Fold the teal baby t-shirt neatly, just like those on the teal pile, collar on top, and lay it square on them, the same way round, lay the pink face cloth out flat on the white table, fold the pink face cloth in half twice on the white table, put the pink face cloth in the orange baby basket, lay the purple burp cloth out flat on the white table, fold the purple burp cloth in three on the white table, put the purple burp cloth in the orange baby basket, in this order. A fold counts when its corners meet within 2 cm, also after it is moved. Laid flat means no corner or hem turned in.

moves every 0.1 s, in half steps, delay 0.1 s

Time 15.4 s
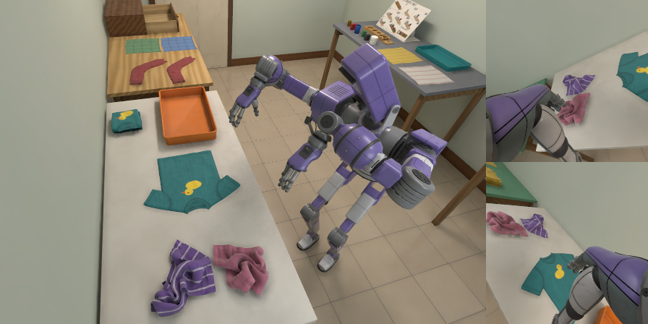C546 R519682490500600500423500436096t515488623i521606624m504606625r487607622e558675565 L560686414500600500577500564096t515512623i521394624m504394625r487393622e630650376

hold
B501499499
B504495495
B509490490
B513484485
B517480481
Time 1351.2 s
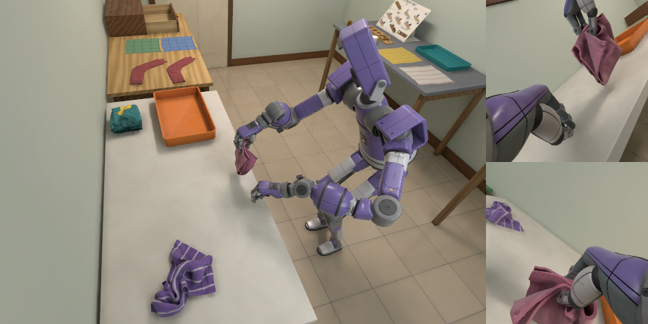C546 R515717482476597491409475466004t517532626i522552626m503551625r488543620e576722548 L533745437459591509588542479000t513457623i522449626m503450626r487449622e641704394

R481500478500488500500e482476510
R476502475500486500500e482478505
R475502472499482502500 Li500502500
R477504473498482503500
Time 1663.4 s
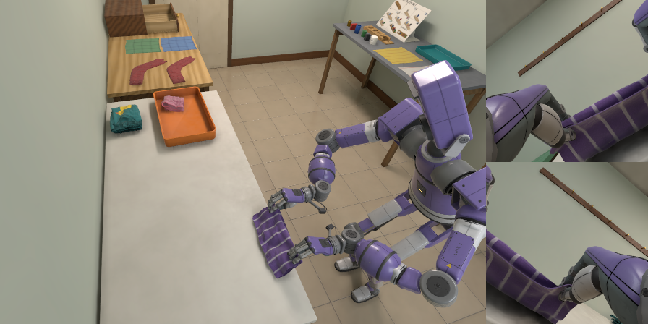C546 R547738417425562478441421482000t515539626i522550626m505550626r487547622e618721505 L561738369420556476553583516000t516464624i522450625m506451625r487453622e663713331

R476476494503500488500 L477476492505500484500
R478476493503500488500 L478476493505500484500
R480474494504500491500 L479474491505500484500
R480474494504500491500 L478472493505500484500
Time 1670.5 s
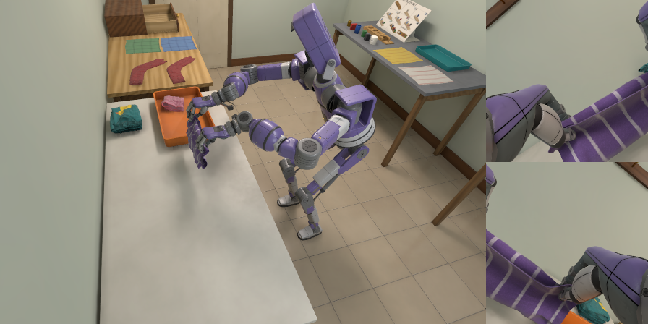C546 R455711526450585484419447474000t515540626i522551626m505550626r487547622e525697609 L470711478449585484581553526000t516464624i522450625m506451625r487453622e576686444

B512461501
B511462501
B511462501
B511464501
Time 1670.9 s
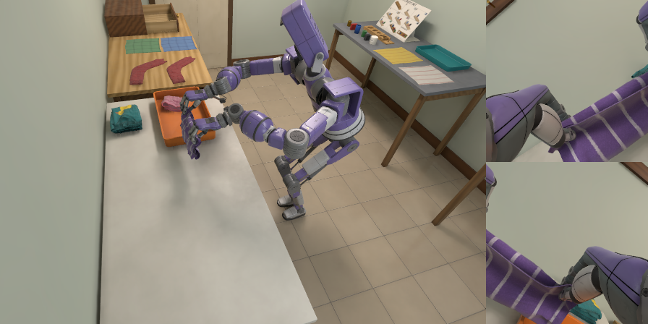C546 R445711539450585484419447474000t515540626i522551626m505550626r487547622e515697623 L461711491449585484580553527000t516464624i522450625m506451625r487453622e567686458

B511465501
B511466501
B510467500
B509468500
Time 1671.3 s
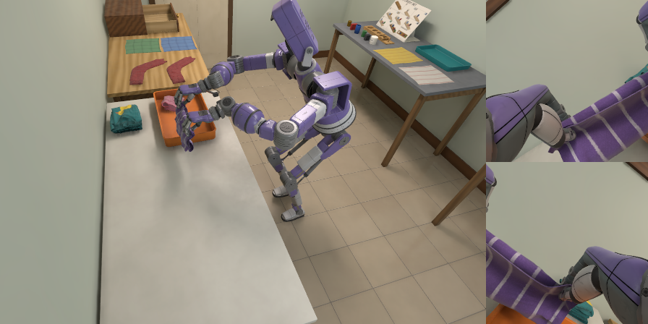C546 R436711551450585483419447474000t515540626i522551626m505550626r487547622e506697635 L452711503449585484580553527000t516464624i522450625m506451625r487453622e558686471

B509470501
B509471501
B509473501
B508475500
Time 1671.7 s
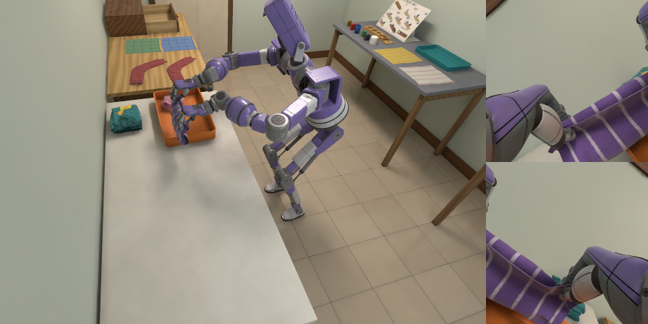C546 R429711562450585483419447474000t515540626i522551626m505550626r487547622e498697646 L445711514449585484580553527000t516464624i522450625m506451625r487453622e551686482

B507476500
B507477500
B507478501
B506480501
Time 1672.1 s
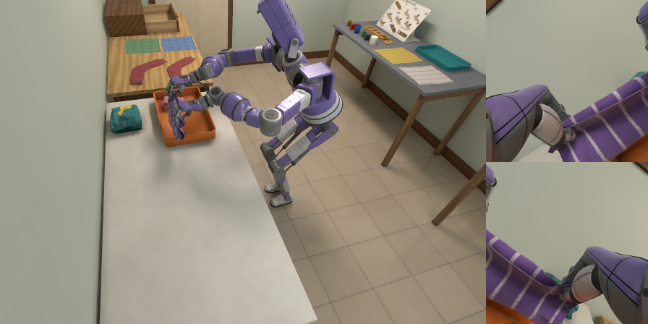C546 R423711570450585483419447474000t515540626i522551626m505550626r487547622e492697655 L439711522449585484580553527000t516464624i522450625m506451625r487453622e545686490

B505482501
B505484500
B504485500
B504487500
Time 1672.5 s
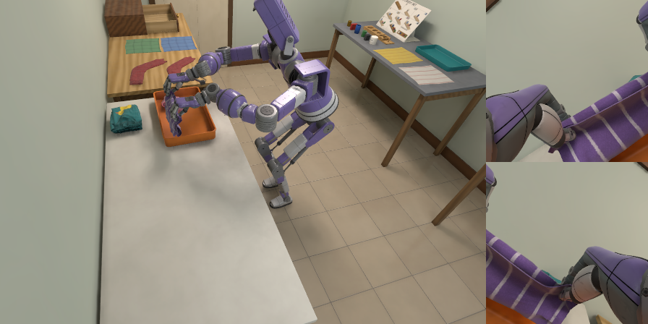C546 R419711576450585483419447474000t515540626i522551626m505550626r487547622e487697661 L435711528449585483580553527000t516464624i522450625m506451625r487453622e541686497

B503489501
B503491500
B502493500
B502495500
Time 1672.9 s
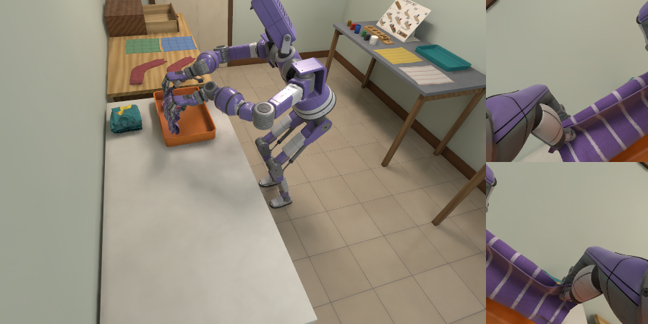C546 R416711580450585483419447474000t515540626i522551626m505550626r487547622e484697665 L432711532449585483580553527000t516464624i522450625m506451625r487453622e538686501

B501497500
hold
hold
hold
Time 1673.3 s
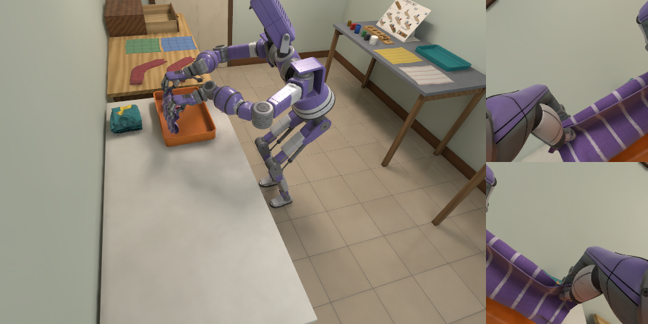C546 R415711581450585483419447474000t515540626i522551626m505550626r487547622e483697667 L431711533450585483580553527000t516464624i522450625m506451625r487453622e537686502

R496502502 L496502502
R491506503 L491506503
R485510505 L485510505
R482512505 L483512504
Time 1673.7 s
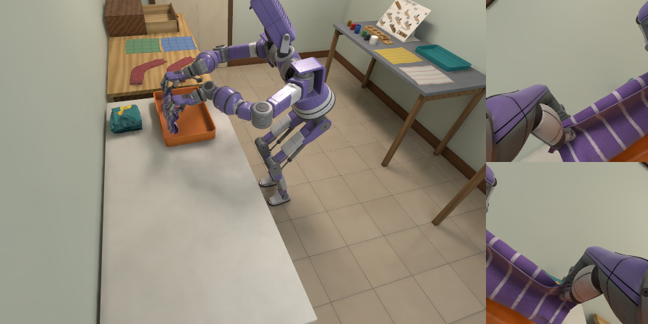C546 R414712581450585483419447474000t515540626i522551626m505550626r487547622e484697667 L430712534450585484580553527000t516464624i522450625m506451625r487453622e536686503

R480516506 L480514506
R480518506 L478518507
R481520507 L480520506
R483522504 L483522504
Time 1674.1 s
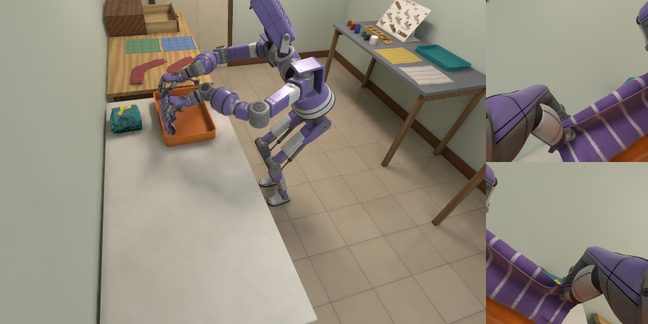C546 R410715583450585483419447474000t515540626i522551626m505550626r487547622e484698666 L426715535450585483580553527000t516464624i522450625m506451625r487453622e533688506

R487522501 L488522500
R491524499 L491524499
R494524498 L494524498
R494526498 L494526498
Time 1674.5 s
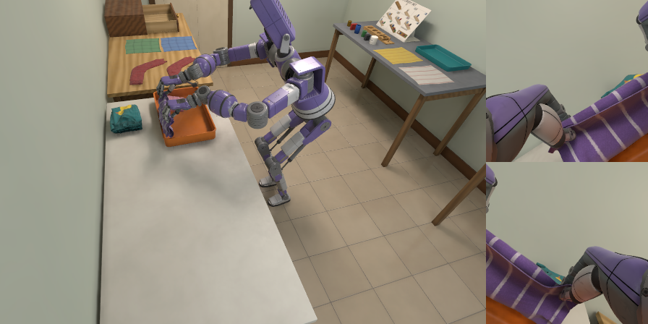C546 R408720583450585483419447474000t515540626i522551626m505550626r487547622e484700666 L424720535450585483580553527000t516464624i522450625m506451625r487453622e532690508

R494526498 L494526498
R496528499 L496526499e497506505
R496528499 L497528498
R496528499 L497528498
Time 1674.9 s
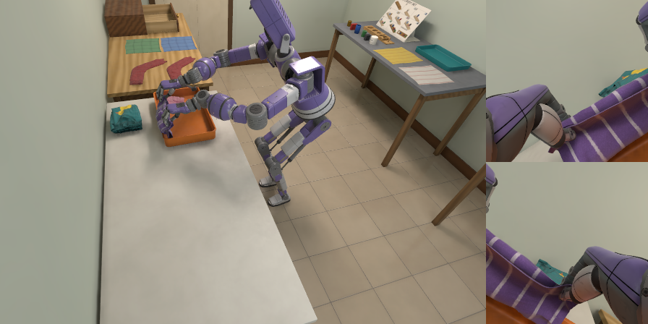C546 R407726582450585483419447474000t515540626i522551626m505550626r487547622e485703665 L422726535450585483580553527000t516464624i522450625m506451625r487453622e531693509

R498528499e501506498 L497528501
R500526500 L500524500
R499518502 L500520500
R500514500 L500514500
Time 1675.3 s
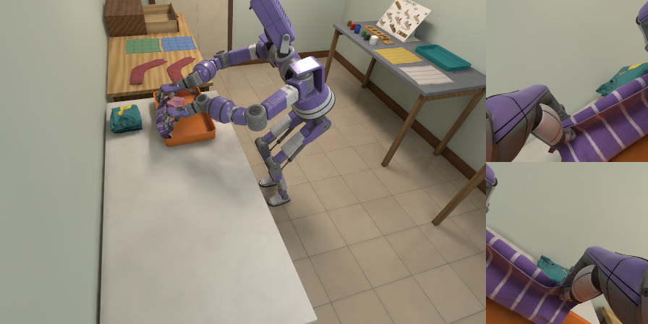C546 R406731582450585483419447474000t515540626i522551626m505550626r487547622e486704664 L422731535449585483580553527000t516464624i522450625m506451625r487453622e531696510

hold
hold
hold
L501500498
R500500500
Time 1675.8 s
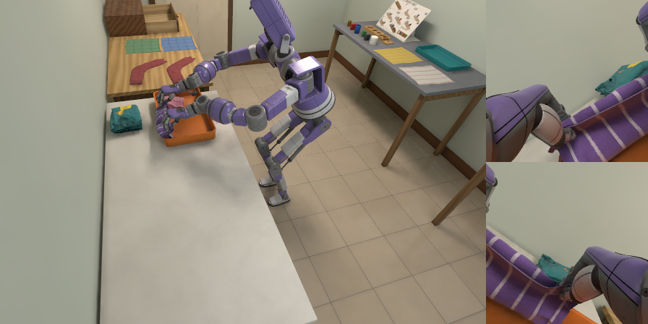C546 R406732582450585483419447474000t515540626i522551626m505550626r487547622e486705664 L422732535450585483580553527000t516464624i522450625m506451625r487453622e531697511

R502502501 L501502498
R503506502 L503504502
R505508503 L506508502
R508510503500498500500 L508512503
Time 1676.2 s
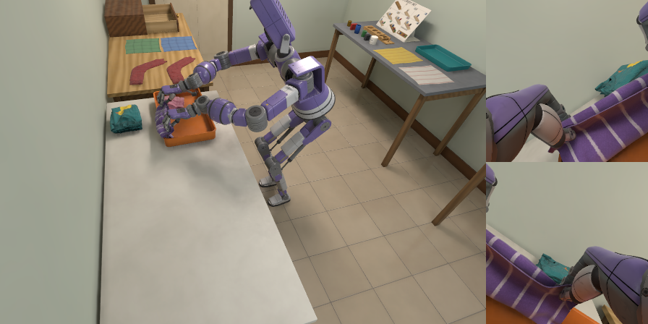C546 R407733583450585483419447474000t515540626i522551626m505550626r487547622e486706664 L423733535449585483580553527000t516464624i522450625m506451625r487453622e531697510

R512514503 L511516502
R514518504 L514516504
R513516506 L514516504
R513514506 L514514504
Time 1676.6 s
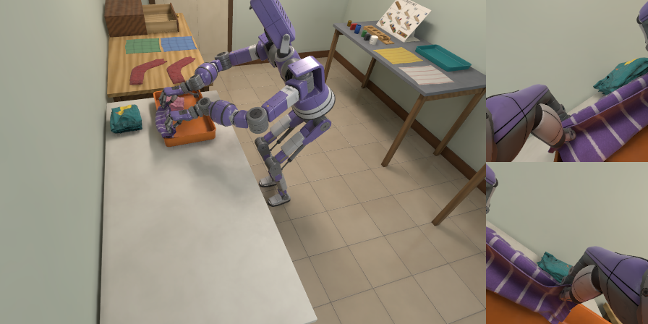C546 R409736583450585483420447473000t515540626i522551626m505550626r487547622e487707666 L425736535449585483580553527000t516464624i522450625m506451625r487453622e533699510

R513514506 L514516504
R514516504 L514514504
R514514504 L515514503e506500494
R516514505 L517514504
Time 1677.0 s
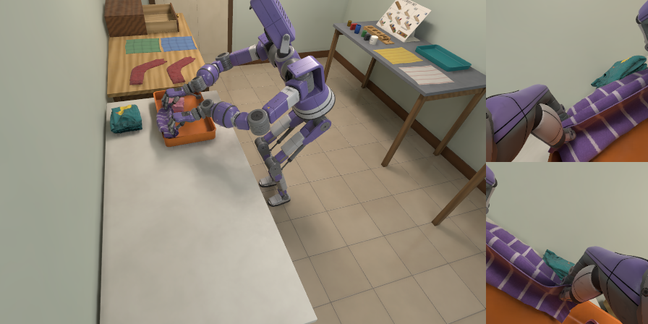C546 R412739584450585483420447473000t515540626i522551626m505550626r487547622e488709668 L428739536449585483580553527000t516464624i522450625m506451625r487453622e534701509

R516514505 L517514504
R516512505 L516514505
R516512505 L516512505
R517512506 L517512506
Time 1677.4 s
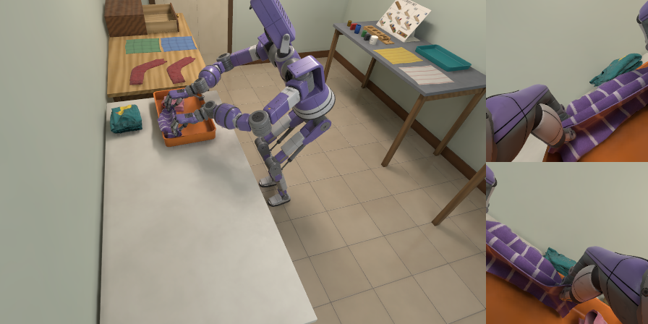C546 R415742585450585483420447473000t515540626i522551626m505550626r487547622e490711670 L431742537449585483580553527000t516464624i522450625m506451625r487453622e536702508

R517512506 L517512504
R517512506 L517512504
R516512505 L517512504
R516512505 L517512506
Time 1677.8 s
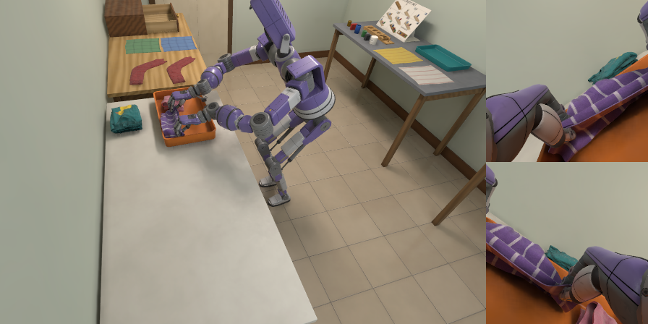C546 R419744587450585483420447473000t515540626i522551626m505550626r487547622e491713672 L435744538449585483580553527000t516464624i522450625m506451625r487453622e538704507

R517512506e503500509 L517510506
R517512506 L517510504
R517510506 L518512505
R517510506 L518512505
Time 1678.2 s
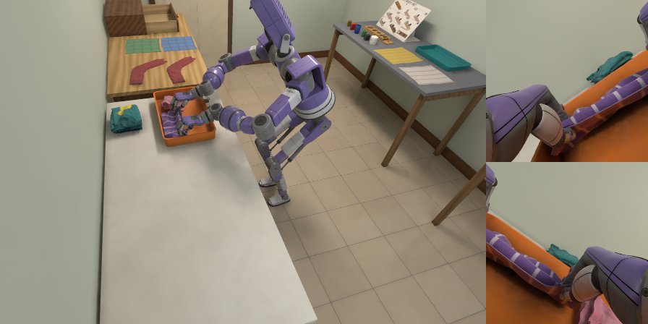C546 R422747588450585483420447473000t515540626i522551626m505550626r487547622e492714674 L438747540449585483580553527000t516464624i522450625m506451625r487453622e540705506

R517508506 L518510505
R517510506 L518508505
R517510506 L518510505e506500494
R517508506 L517508506
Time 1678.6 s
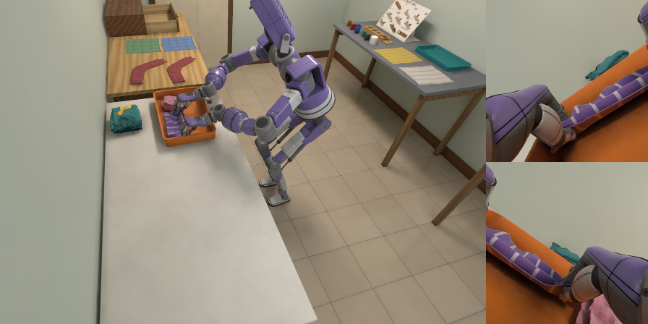C546 R426749589450585483420447473000t515540626i522551626m505550626r487547622e494715676 L442749541449585484580553527000t516464624i522450625m506451625r487453622e542707505

R516508505 L517508504
R514508504 L514508504
R512506503 L511506502
R508504503 L508502503
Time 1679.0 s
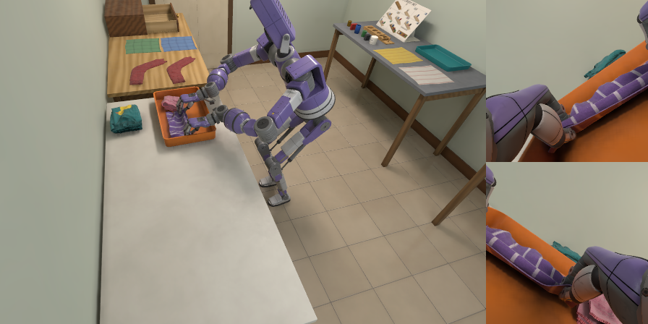C546 R429750590450585483420447473000t515540626i522551626m505550626r487547622e495717677 L445750542449585483580553527000t516464624i522450625m506451625r487453622e543707505

hold
hold
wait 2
R500498500i496478489m500490494 Lt504466484i497522489m499509495
R502496501t503526488i498488494m500497496r500506501 L500498500t502476490i498512494m499502497r500494501
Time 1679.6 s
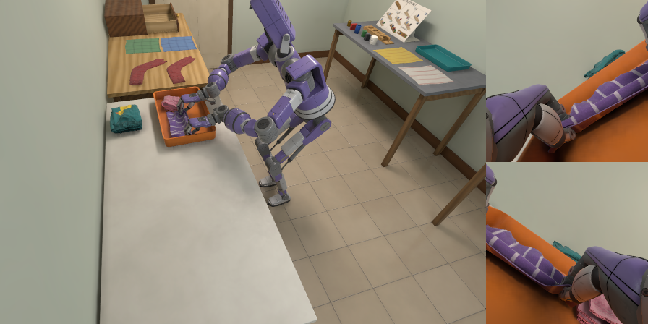C546 R430751590450585483420447473000t515540626i522551626m505550626r487547622e496717678 L446751542449585483580553527000t516464624i522450625m505451625r487453622e544708504

Rt501503497i499504499m500510500r500513501 L502496501498502499500t500497498i499494500m499489500r499487501
R502496501502502501500t500485499i499515500m501516500r500521500 L502496501t500512500i500487499m501482501r500479500
Rt500481500i499517500m500513500 Lt500515500i500482500m500486500r500484499
Rt500481500i499516499m500512500 Lt500515501i500483499m500488500r501490499
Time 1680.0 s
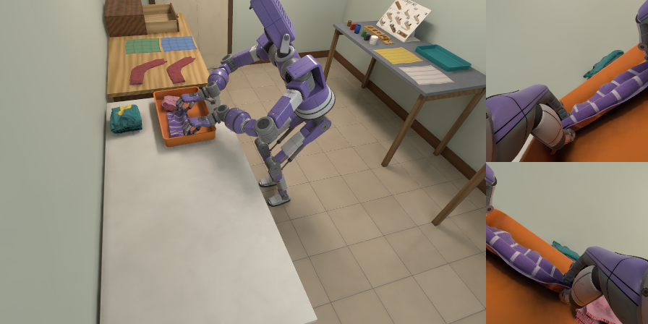C546 R430750590449585484420447473011t515535624i522560626m504562625r487563622e496717678 L446750542450585483581553526012t515467624i521442625m504438625r487437622e544707504

Rt500492500i499507499m500506500r500505499 Lt500506500i500491500m500494500r501495500
Rt500499500i499501500 Li500498500
hold
hold
hold
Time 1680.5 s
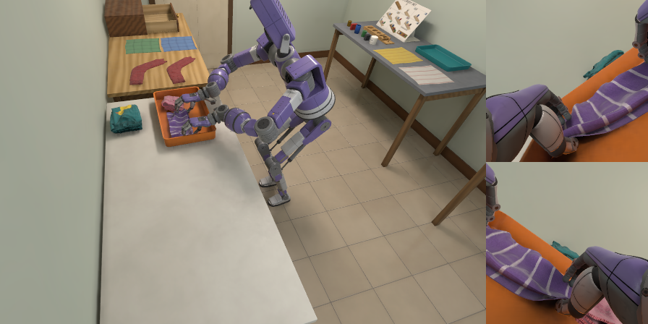C546 R430750590449585484420447473031t515523624i521570626m504570625r487570621e496717678 L446750542450585483581553526032t515477624i521430625m504430625r488429622e544707504

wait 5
L502500501
hold
hold
hold
hold
R503500499501500498500 L502498501501500498500
R506500502 L506498502
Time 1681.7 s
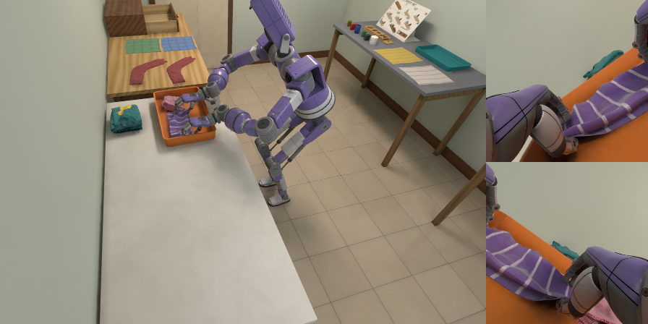C546 R430750590449585484420447473031t515523624i521570626m504570625r487570621e496717678 L446750542450585483581553526032t515477624i521430625m504430625r488429622e544707504

R511500502499500497500 L509498504501498498500
R511500505501500496500 L512500503502498497500
R512498503 L511500505502500497500
R511498502501500496500 L511500502501500496500
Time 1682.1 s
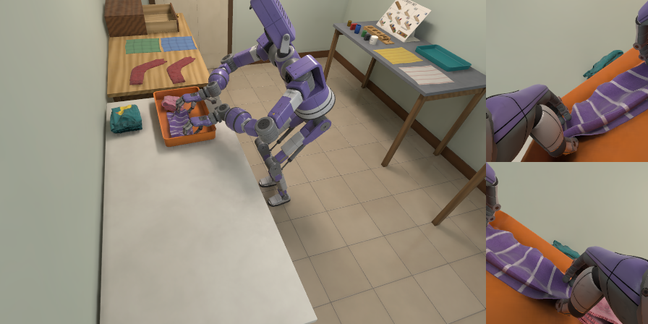C546 R432750591451586484419449473031t515523624i521570626m504570625r487570621e496717678 L448750543451586484581551527032t515477624i521430625m504430625r488429622e544707504

R511500502 L511500502
R511500502 L511498502501500498500
R512500503502498497500 L511498502502500497500
R512500503e496490507 L511498502
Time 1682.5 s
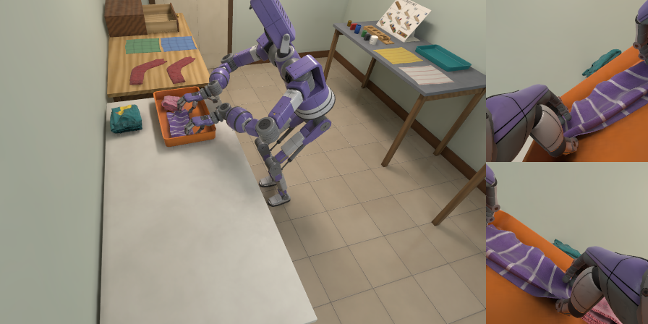C546 R434750591453587484418450473031t515524624i521570626m504570625r487570621e496717679 L450750543453587484582550527032t515477624i521430625m504430625r488429622e545707503

R511498505501500496500 L511498505501500496500
R509498504 L509500504
R506498502 L506498502501500498500
R504502501501500498500 L503500502
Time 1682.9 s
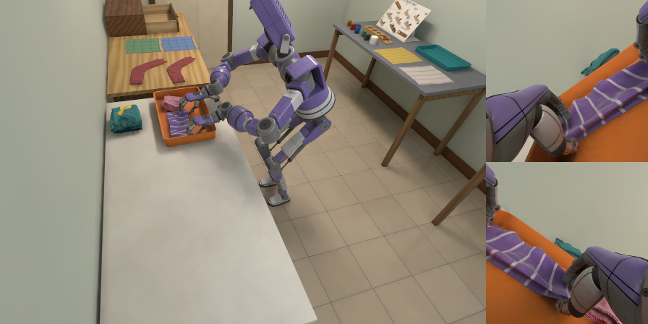C546 R437749592455588485417453472031t515524624i521570626m504570625r487570621e496715681 L453749544455588485584547528032t515477624i521430625m504430625r488429622e545707502

L502500501
hold
hold
R503494499501500498500 L502496501501500498500
R504488501502500497500 L504490501501500496500e495486497
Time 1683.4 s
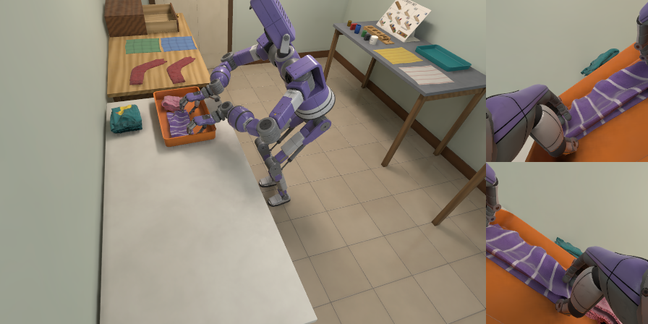C546 R437750592456588485416453472031t515524624i521570626m504570625r487570621e496715681 L453749544455588485584547528032t515477624i521430625m504430625r488429622e546707502

R506480502502500494500 L506482502503498492500e493478496
R508476503502500489500 L507476500502498489500
R503470502504500486500 L504470501504500486500
R499466502505500484500 L501468498505500484500
